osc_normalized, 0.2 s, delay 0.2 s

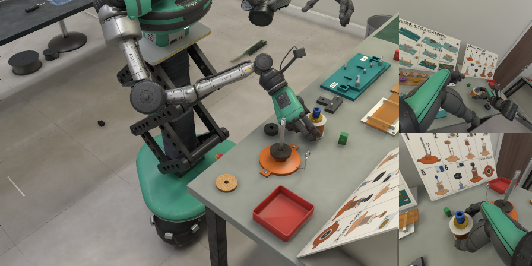R 598 -15 32, 46 44 -78, 68 -73 -1, 61, tips 16 8 124, 24 84 125, 7 84 125, -10 41 60, -21 40 55. L 465 203 245, 6 -87 -49, -100 -5 -4, 96, tips 15 12 123, 21 -106 124, 4 -106 125, -13 -107 122, -28 -104 102. Camera 995 -793 779, -55 49 -67, 71 70 -7

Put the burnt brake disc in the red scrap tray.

[-0.081, -0.080, 0.111, 0.000, 0.000, 0.000, -0.86, 0.000, -0.054, 0.000, 0.000, 0.041, 0.001, 0.000, 0.055, 0.000, 0.000, 0.000, 0.000, 0.000, 0.000, 0.000, 0.000, 0.000, 0.000, 0.000, 0.000, 0.000, -1.00, 0.000, 0.000, 0.000, 0.000, 0.000, 0.000, 0.000, 0.000, 0.000, 0.000, 0.000, 0.000, 0.000, 0.000, 0.000]
